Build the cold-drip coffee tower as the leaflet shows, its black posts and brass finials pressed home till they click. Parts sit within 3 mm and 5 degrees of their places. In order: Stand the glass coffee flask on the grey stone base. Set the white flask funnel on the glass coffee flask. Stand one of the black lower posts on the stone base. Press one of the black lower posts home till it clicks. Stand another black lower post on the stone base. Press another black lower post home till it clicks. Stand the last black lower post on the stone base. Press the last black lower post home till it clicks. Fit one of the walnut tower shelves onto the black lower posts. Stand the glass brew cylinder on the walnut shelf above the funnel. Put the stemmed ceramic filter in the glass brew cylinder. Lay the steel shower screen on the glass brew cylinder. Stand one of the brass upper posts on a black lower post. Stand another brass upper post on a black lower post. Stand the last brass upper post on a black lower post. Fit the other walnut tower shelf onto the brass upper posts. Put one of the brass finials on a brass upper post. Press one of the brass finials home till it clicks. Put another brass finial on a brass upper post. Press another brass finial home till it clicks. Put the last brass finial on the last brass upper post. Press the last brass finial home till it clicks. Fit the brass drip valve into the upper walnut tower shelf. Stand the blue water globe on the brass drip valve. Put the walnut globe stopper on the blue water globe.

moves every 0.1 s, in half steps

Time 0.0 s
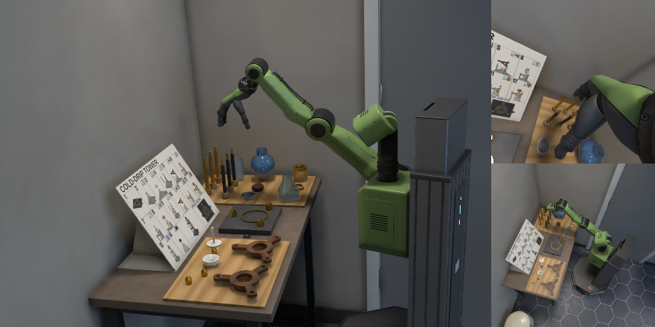C519 R480620709499600500416499555096t515488623i521606624m504606625r487607622e555621692

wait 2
Ri501500500r500489501
Ri502500500m501500500r500458494
Ri502500500m502500500r502437467
Rm502500500r503451448
Rr502480459
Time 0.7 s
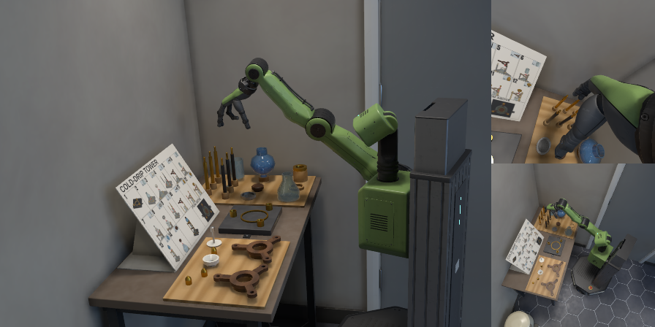C519 R480620709500600500416499555096t515488623i523605624m506606625r489542589e555621692

Rr501497481
Rr500499493
Rr500500494
R500498500r500501496
R500494500e500494500
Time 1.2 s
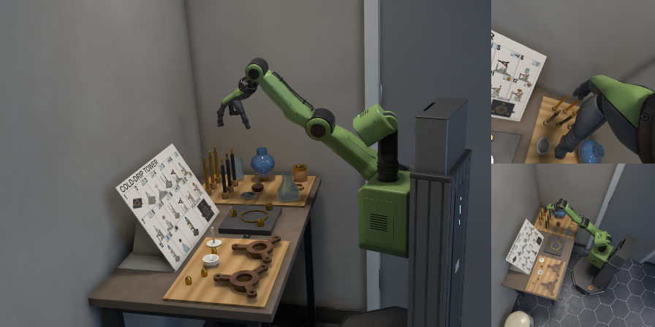C519 R480619709499600500416499555096t515488623i523606624m506606625r490540566e555621692

R500486500e500486500
R500480500e500480500
R500474500e500474500
R500468500e500468500
R500462500e500462500
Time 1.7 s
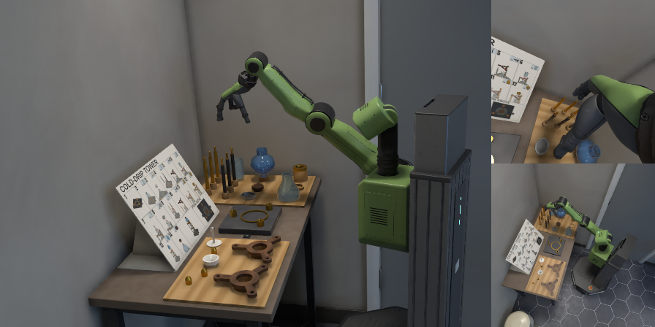C519 R480613709500600500416499555096t515488623i523606624m506606625r490540566e555615692

R498456499e502458499
R498450499e502452499
R500444500e505450497
R500448500e502452499
R498454499e500456500
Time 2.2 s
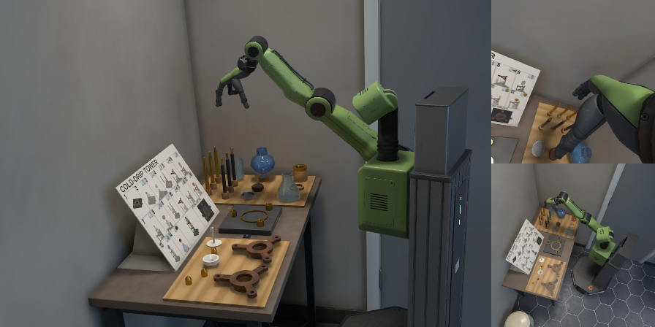C519 R481600709498600501416498555096t515488623i523606624m506606625r490540566e555602692

R496454501e500456500
R496454501e500456500
R498452499e502456499
R498454499e501456498
R498454499e500456500
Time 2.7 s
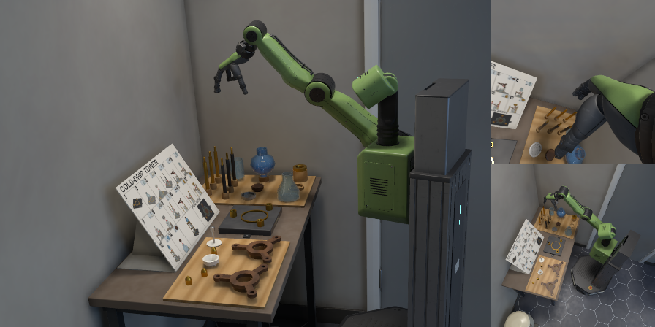C519 R480587709498600501416498555096t515488623i523606624m506606625r490540566e555589692

R498454499e500456500
R498452501e500456500
R498452501e502456501
R498452499e502456499
R498452499e502454499
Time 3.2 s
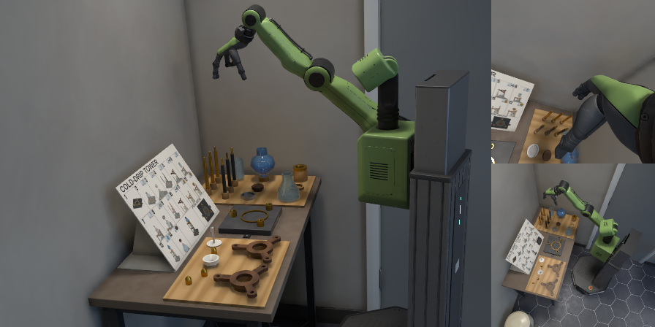C519 R480575709498600501416498555096t515488623i523606624m506606625r490540566e555577692

R498454499e500456500
R498454499e500458500
R498454501e500456500
R498452501e502456499
R498452499e502456499
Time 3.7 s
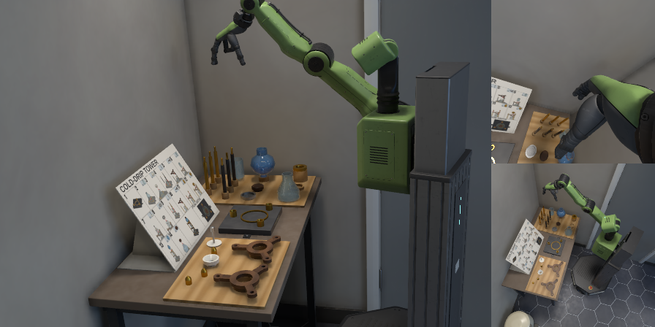C519 R480563709498600501416498555096t515488623i523606624m506606625r490540566e555564692

R498452499e501456498
R498452499e500456500
R498454499e500456500
R498454501e500456500
R498456501e500456500
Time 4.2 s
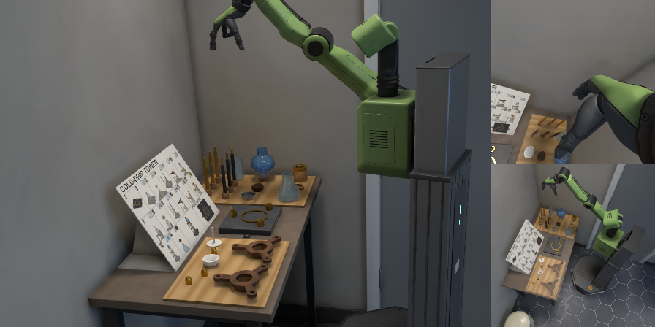C519 R480550709498600501416498555096t515488623i523606624m506606625r490540566e555552692

R498454499e500456500
R498452499e501456498
R498452499e501456498
R498452499e502454499
R498454499e500456500
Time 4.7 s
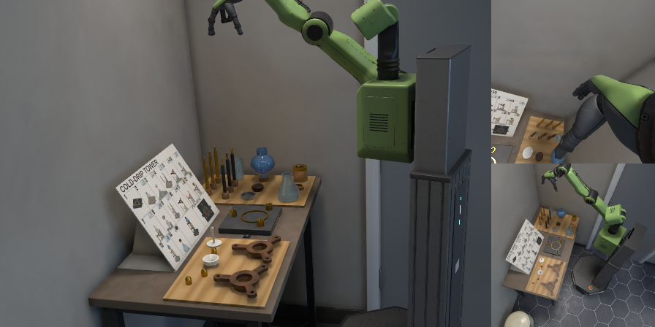C519 R480537709498600501416498555096t515488623i523606624m506606625r490540566e555539692

R498454499e500456500
R498454501e500456500
R498454501e500456500
R498458499e500458500
R498464499e496462501
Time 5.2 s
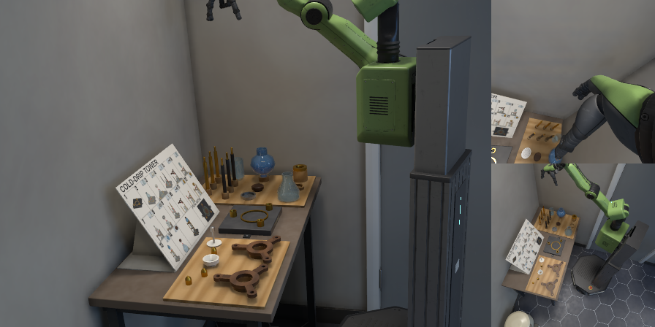C519 R480525709499600501416499555096t515488623i523606624m506606625r490540566e555527692

R498470499e498470501
R500478500e500478500
R500484500e500486500
R502490501
hold
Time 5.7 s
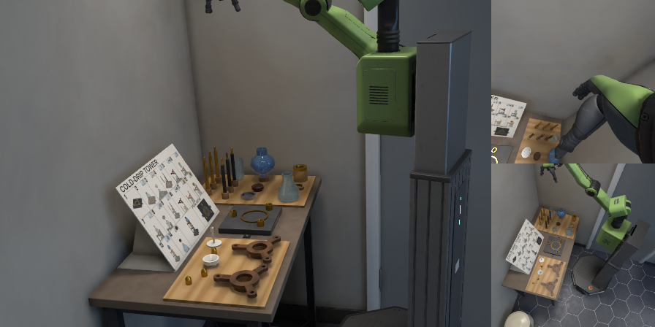C519 R480520709500600500416499555096t515488623i523606624m506606625r490540566e555521692

hold
hold
B500500503
B498500515
B496500533
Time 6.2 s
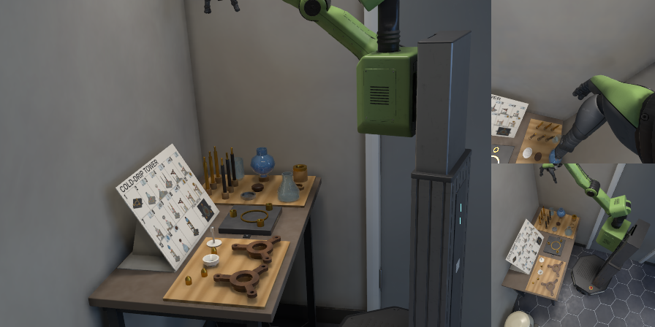C519 R479520706499600500415500552096t515488623i523606624m506606625r490540566e554522691

R498500493 B494500549
B493500556
B494500554
B495500544
B497500527
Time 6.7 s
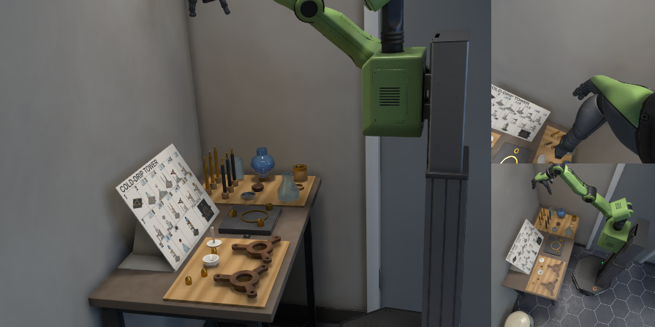C519 R471520677499600500406499535096t515488623i523606624m506606625r490540566e548521678

hold
R500498506
hold
hold
hold
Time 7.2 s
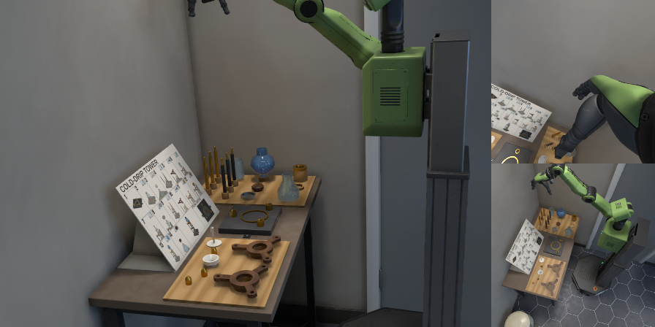C519 R471520677499600500406499535096t515488623i523606624m506606625r490540566e548521677

hold
R491512510498496499500t500506501i500490501m500493500
R484526523496492501500t500512501i500485501m500488500
R476546537496490501500t500512501i500487500m500488500
R475562545496488501500t500513500i501489500m500488500
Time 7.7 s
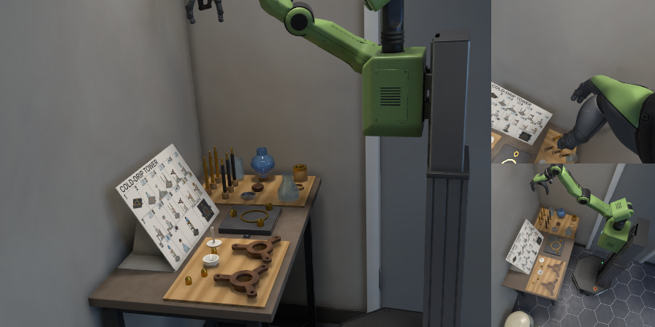C519 R467527683499600498404499529077t515500624i523590625m506594625r490540566e540531682

R478576550498488501500t500512500i501495500m500488500
R479584548499488502500t500506500i500495500m500494500
R477590546502488501500t500505500i500496500m500495500
R478592542502490501500t500505500m500498500
R486594538502492501500t501517499i499492500m500492499r500500498
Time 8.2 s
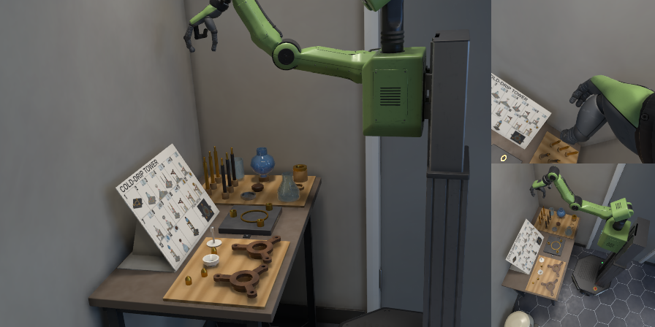C519 R461551696497600498402498519056t515512624i524582625m506583625r490540566e530559691

R492596537502492499500t500504500i500498500m500498500r500499500
R499596535502494499500t500496500i500502500m500501500r500500501
R506596531502494499500r500500501
R511598528i500502500m500501500
R518600526500498500500
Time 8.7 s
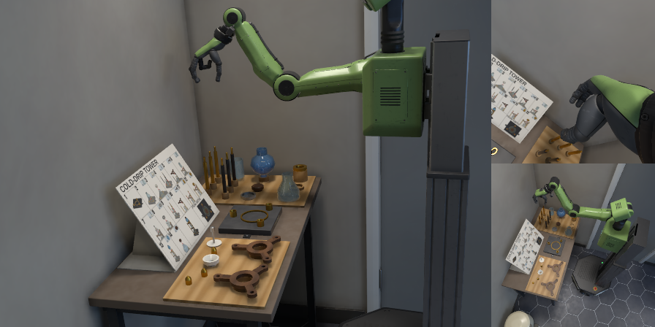C519 R462578705498600499401498514056t515512624i524582625m506582625r490540566e529586695

R525598521
R530596520
R537594518
R543594516500502500500
R548590513500502500500
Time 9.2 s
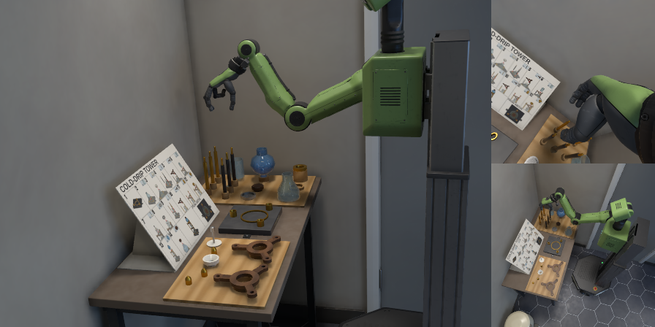C519 R472605709497600500401497514056t515512624i524582625m506582625r490540566e537613696

R553586510500504500500
R560584508501506498500
R564582507501506498500
R569578504501506498500
R572574503499506496500
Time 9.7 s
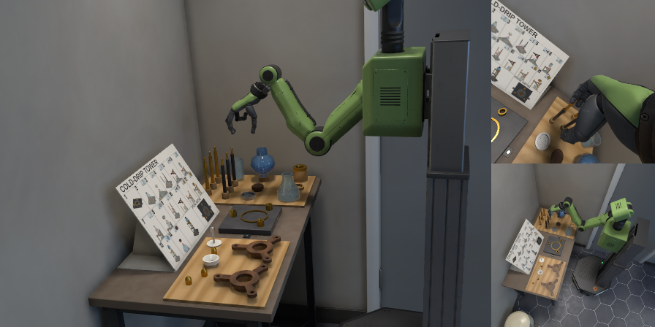C519 R490628711497600500402497520056t515512624i524582625m506582625r490540566e554636694

R574572501499508496500
R575570499499508498500
R577568498501510498500
R577566498501510498500
R573564497501510496500
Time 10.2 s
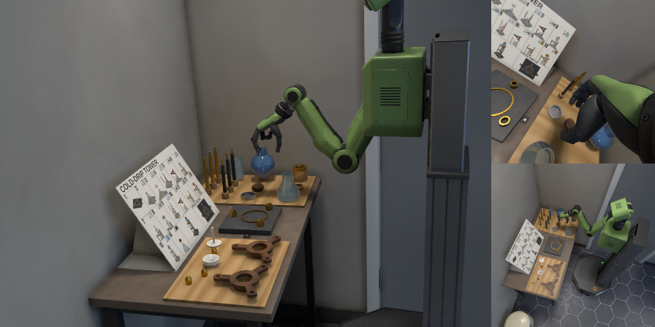C519 R511647711499600500404499528056t515512624i524582625m506582625r490540566e576653690

R569562496499510498500
R557552497501508498500
R544542497501506498500
R530530498
R519518499501502498500
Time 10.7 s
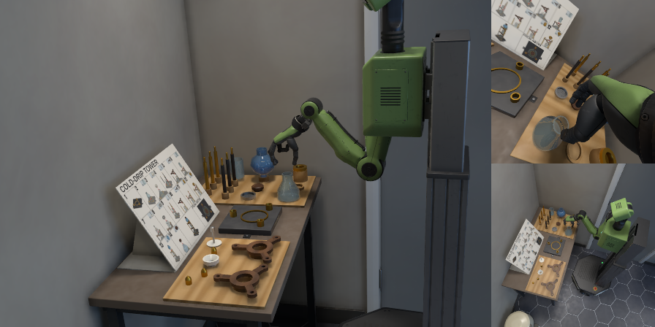C519 R524658710500600500406500534056t515512624i524582625m506582625r490540566e597660686

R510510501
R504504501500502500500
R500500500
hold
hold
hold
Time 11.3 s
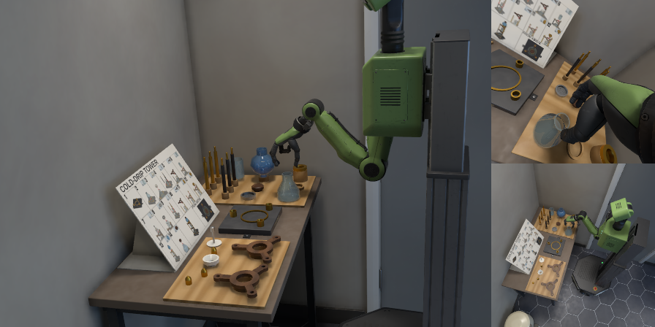C519 R525659710500600500406500535056t515512624i524582625m506582625r490540566e599660686

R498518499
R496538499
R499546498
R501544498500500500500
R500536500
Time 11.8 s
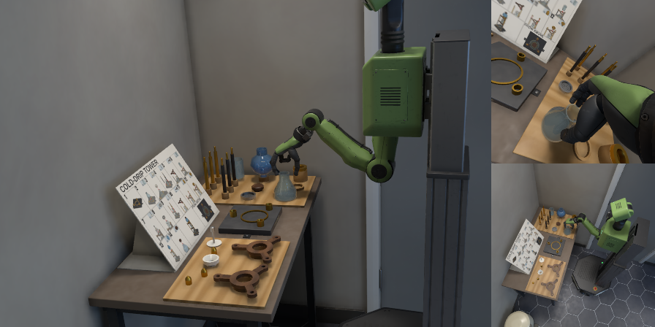C519 R524669710500600500406500534056t515512624i524582625m506583625r490540566e604661684

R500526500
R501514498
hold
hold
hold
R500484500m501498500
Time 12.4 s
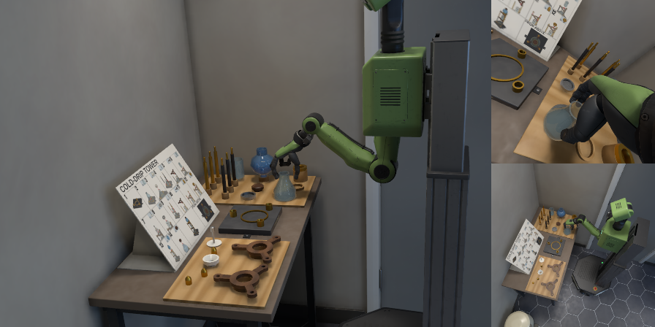C519 R524672710500600500406500534056t515512624i524582625m506583625r490540566e606661683

R500466500
R500454500
R500454500m500498500
R500462500m499500500
R500474500
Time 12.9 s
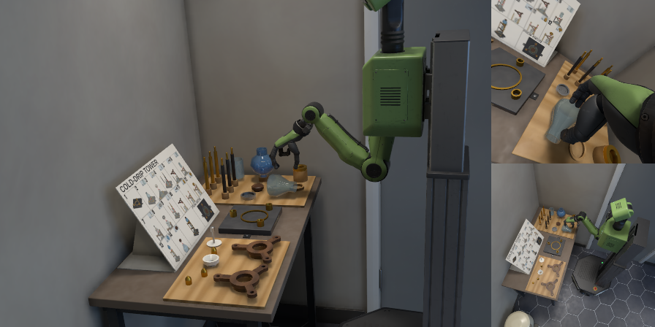C519 R524661710500600500406500534056t515511624i524582625m507581625r490540566e600660686

R500486500
hold
hold
hold
hold
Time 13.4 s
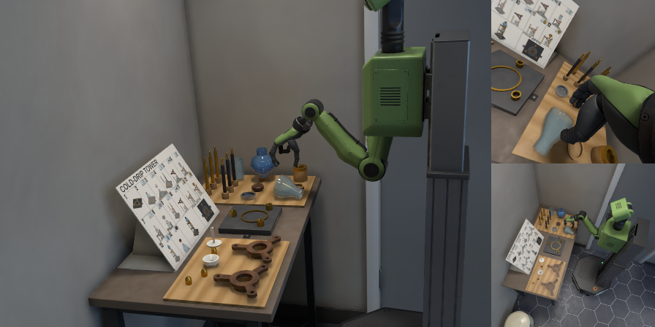C519 R524659710500600500406500534056t515511624i524582625m506582625r490540566e598660686

hold
R498498499
hold
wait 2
R501498498
R501492498e501492498
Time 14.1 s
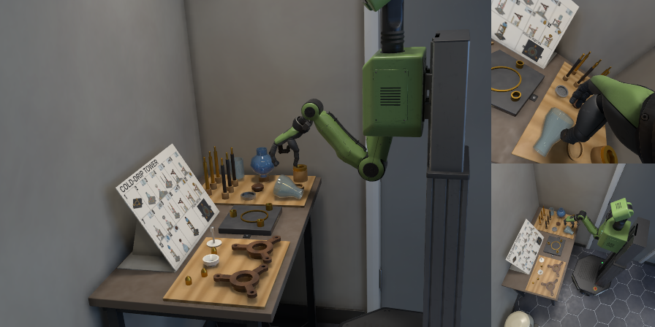C519 R524659710500600500406500534056t515511624i524582625m506582625r490540566e598660686

R500482500e501480498
R500472500e502470499
R500464500e500462500
R500456500e498458501
R500448500e491456502
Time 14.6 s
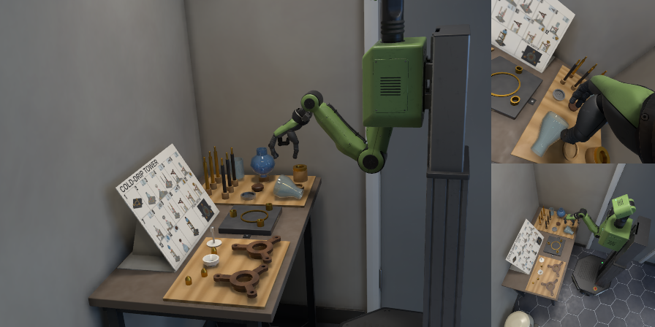C519 R524650710500600500406500534056t515511624i524582625m506582625r490540566e598651686

R500450500e493458502
R500458500e498460499
R500460500e501460498
R500460500e501458498
R498458499e501458498
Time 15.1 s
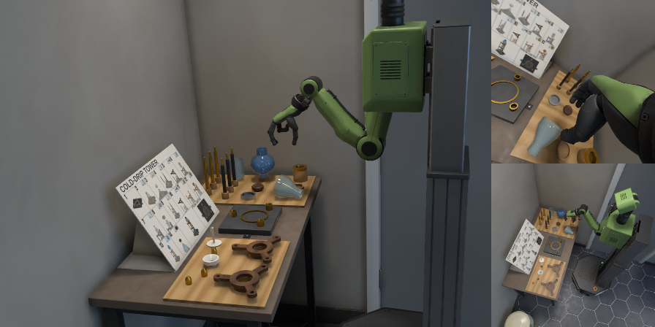C519 R524638710500600500406500534056t515511624i524582625m506582625r490540566e597640687

R499458498e498458499
R501460498e501460498
R500458500e500460500
R500460500e500460500
R500460500e500460500
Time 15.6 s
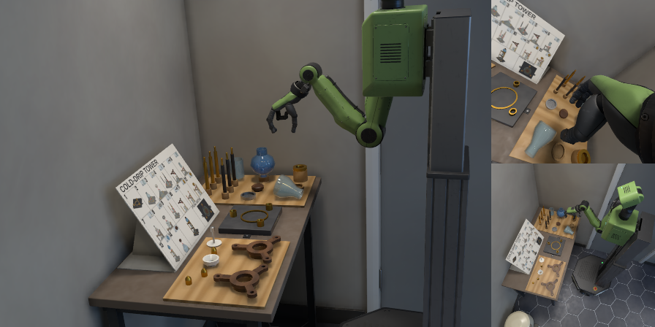C519 R524626710500600500406500534056t515511624i524582625m506582625r490540566e597628687

R500462500e502460499
R500460500e501460498
R500460500e500460500
R500460500e500460500
R500460500e501460498
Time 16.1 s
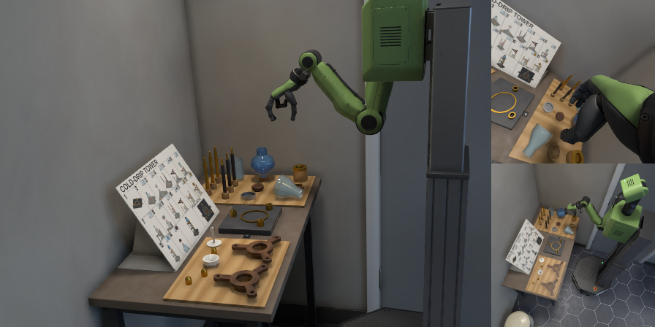C519 R524615710500600500406500534056t515511624i524582625m506582625r490540566e597617687

R501460498e501460498
R501458498e498460499
R500460500e500460500
R498460499e500460500
R498464499e502460499
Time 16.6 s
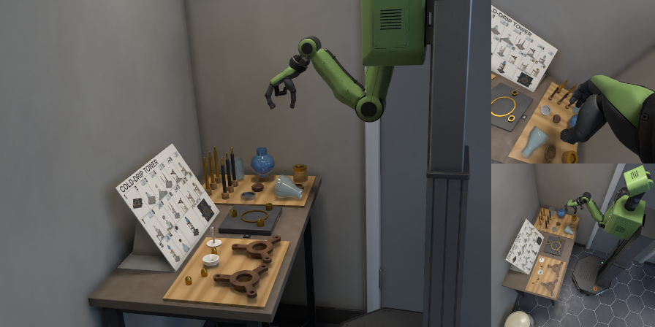C519 R524604710500600500406500534056t515511624i524582625m506582625r490540566e597606687

R500470500e507462496
R500480500e509470496
R501490498e505484497
hold
R500498500
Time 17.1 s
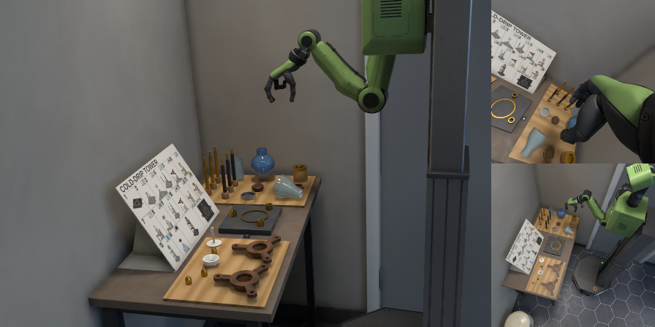C519 R524600710500600500406500534056t515511624i524582625m506582625r490540566e598600686

hold
hold
hold
B500500503
B499500512
B498500525
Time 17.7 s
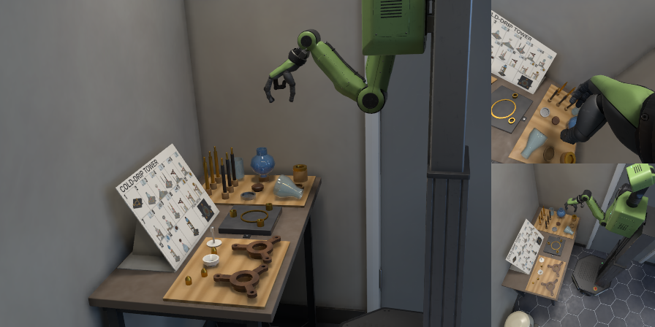C519 R523599708500600500406500533056t515511624i524582625m506582625r490540566e597600686

B497500538
R499500498500498500500 B496500549
B495500559
R499498498 B495500566
B495500571
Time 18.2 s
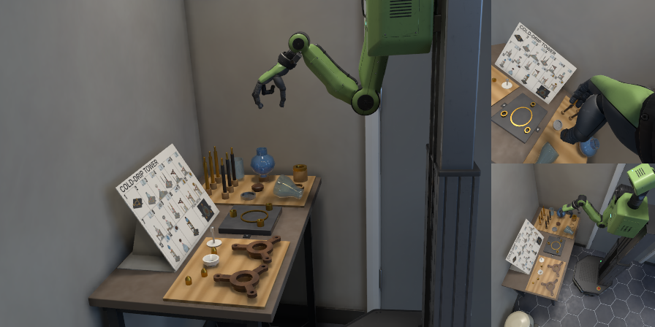C519 R513599688500600500401500513056t515511624i524582625m506582625r490540566e590600681

B494500573
B494500574
B494500574
B494500570
B495500563
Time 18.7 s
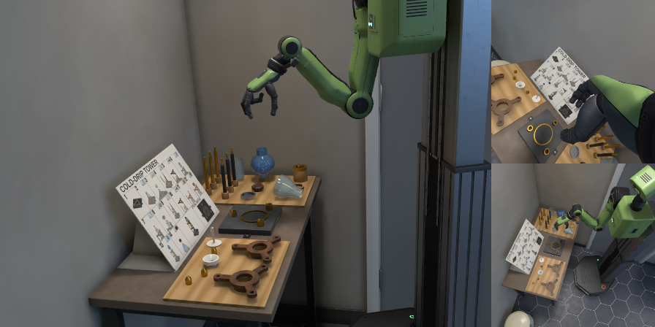C519 R505599658500600500401500486056t515511624i524582625m506582625r490540566e581600672

B496500555
B496500545
B497500534
R501500502 B498500521
B499500508
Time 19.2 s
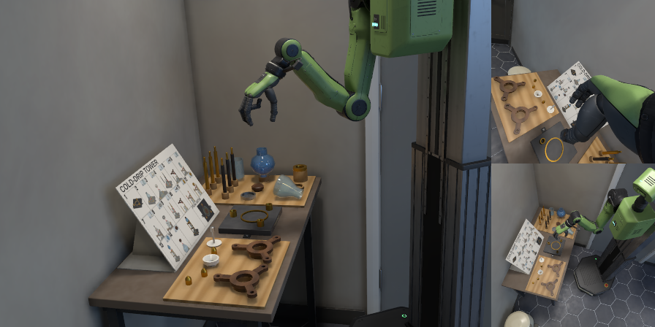C519 R505599640500600500404500470056t515511624i524582625m506582625r490540566e578600666

hold
hold
R505514512503498503500t500499500i500501500m500502500 B500500500
R514532524509496506500
R525548538514492508500
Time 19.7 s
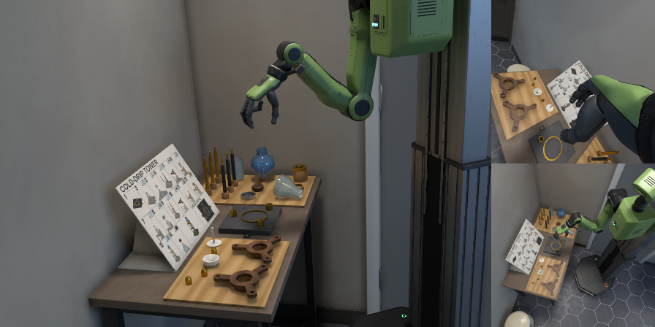C519 R506603643498600503405499469057t515511624i524583625m506583625r490540566e582601669

R532560550518488511500
R537572555519486513500
R540578560519484513500
R541580563519482513500
R539580564519480513500
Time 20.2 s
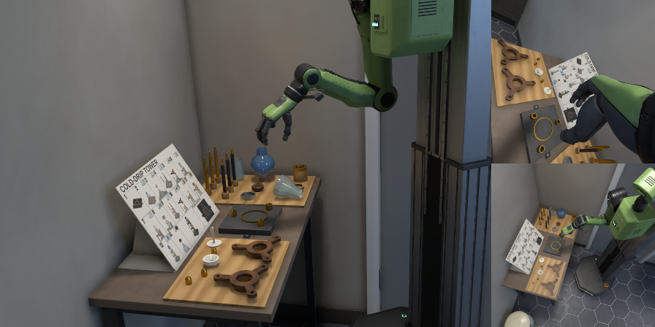C519 R515622659485597520411495455058t515511624i524583625m506584625r490540566e607598690

R538578566518478511500
R538578566518476511500
R538578568516474510500
R538576568516474510500
R535576569515472512500
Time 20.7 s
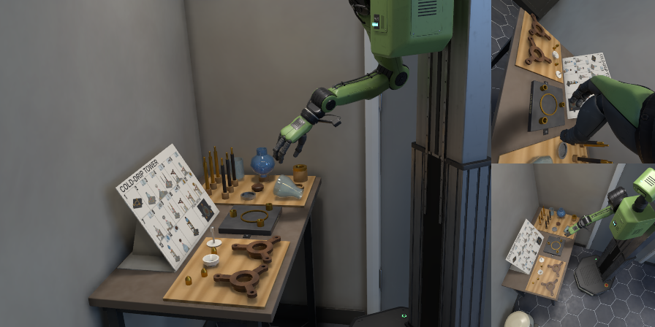C519 R526644678469590530424496435058t515511624i524583625m506584625r490540566e621585713

R533578569515472512500
R531578570515472512500
R529576568516472517500
R525572562518474517500
R520568555518478519500
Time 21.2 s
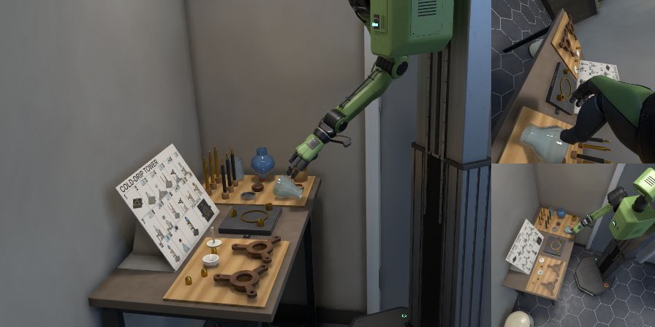C519 R534665697449579533444498417058t515511624i524583625m506584625r490540566e623579720

R512556540516484519500
R504544530515488514500
R499532518511492511500
R499520510506496508500
R499510504503498503500
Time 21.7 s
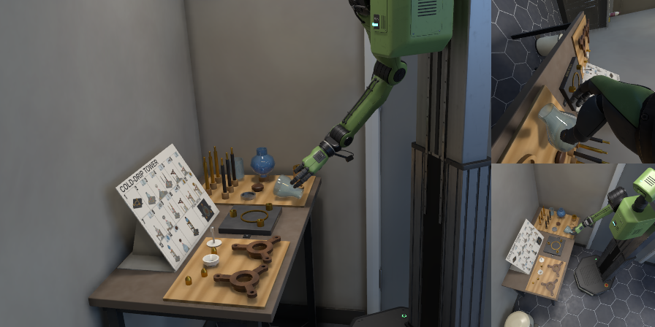C519 R535675705435568535454501411058t515511624i524583625m506584625r490540566e620583716

hold
hold
hold
R498518499505502497500
R496536499510504494500
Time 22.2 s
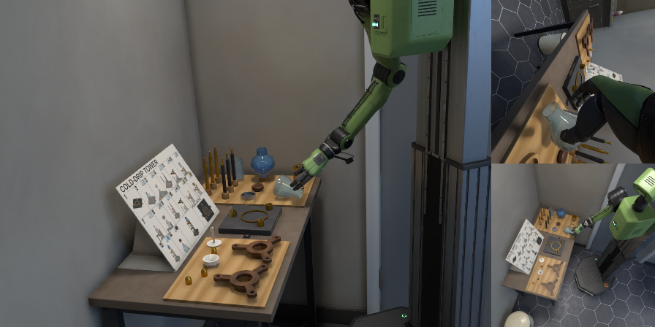C519 R534678705436567538453505412058t515511624i524583625m506584625r490540566e619584714

R496544499512504495500
R499542498510504494500
R499534498507502496500
R501526498505502497500
R501514498
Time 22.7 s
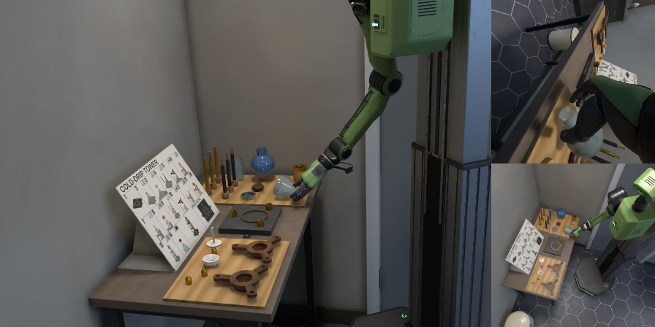C519 R534688705440567544451513414058t515511624i524583625m506584625r490540566e614590707

hold
R500500500
hold
Rt500505500i500496500m500496500
Ri500495500m500495500
Rt500505500i500495500m500495500
Rt500504500i500495500m500495500
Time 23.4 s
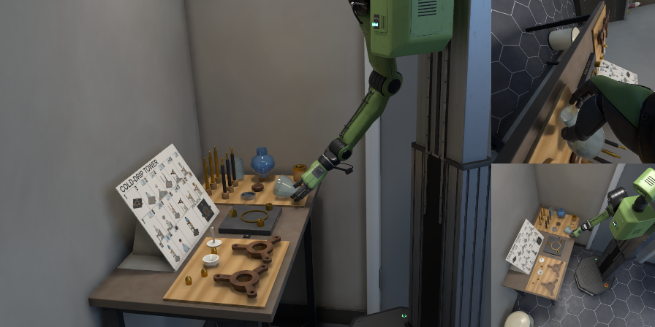C519 R534688705440567544451513414048t515516624i524578625m506578625r490540566e614591706

Rt500504500i500495500m500495500
Rt500504500i500495500m500495500
Rt500504500i500495500m500495500
Rt500504500i500495500m500495500
Rt500504500i500495500m501500500
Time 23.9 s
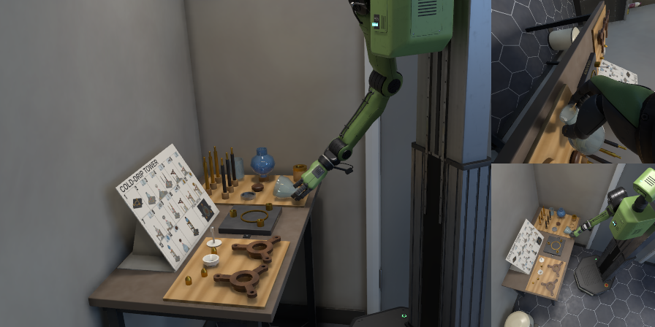C519 R534688705440567544451513414037t515520625i524570626m506572626r490540566e614591706

Rt500499500i500494500m500501500
Rt500506499i500497499m500496499
Rt501519496i499492498m499490497r500500497
Rt503531491i498488496m499485495
Rt503532490i498485496m500485495r500500497
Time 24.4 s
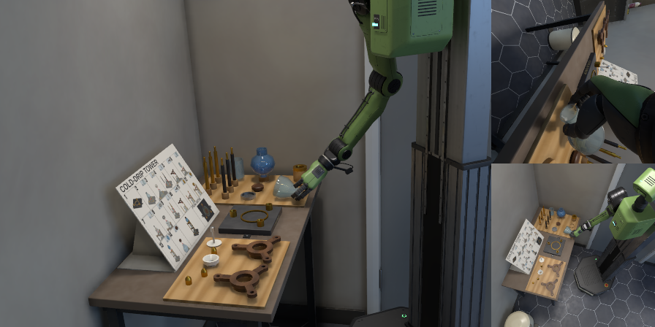C519 R534688705440567544451513414033t515523624i524569625m506572625r490540563e614591706

R500498500t503531490i498484495m500483494r500500497
R500486500498500501500i498483495
R500472500495498503500r500500497
R501464502493498502500r500501497
R501462502493496504500
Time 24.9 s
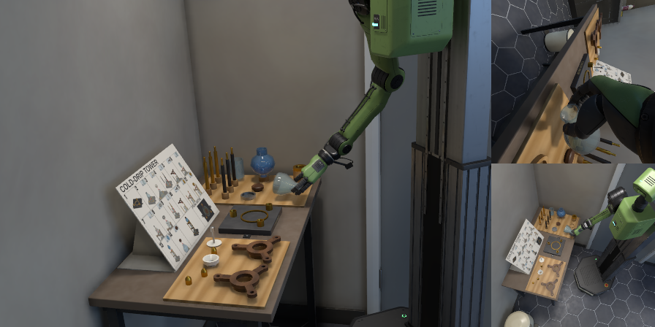C519 R534682705439568541452509413032t515523624i524568625m507571626r490541559e617588710

R500468500495496505500r500501497
R500480500495498503500
R498490499
Rr500501499
R500500500499500502500
